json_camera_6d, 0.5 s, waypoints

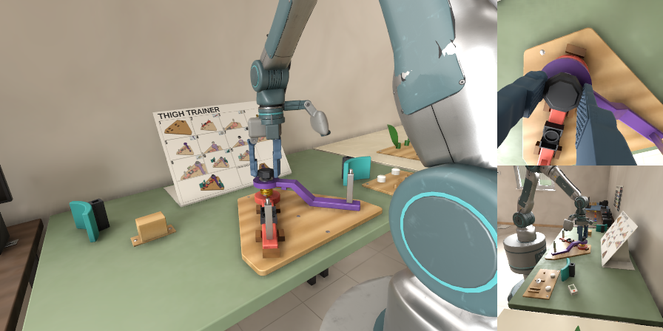R 68 18 699, 7 95 30, 100 -6 -6, 41. Base. Camera 321, -7 -95 -29
{"arm": {"position": [0.068, 0.018, 0.699], "rotation": [0.038, -0.301, 0.953, 0.997, -0.058, -0.058], "gripper": 0.041}, "base": [0.000, 0.000, 0.000]}

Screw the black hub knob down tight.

{"arm": {"position": [0.060, 0.022, 0.686], "rotation": [0.786, -0.234, 0.572, 0.615, 0.194, -0.765], "gripper": 0.032}, "base": [0.000, 0.000, 0.000]}
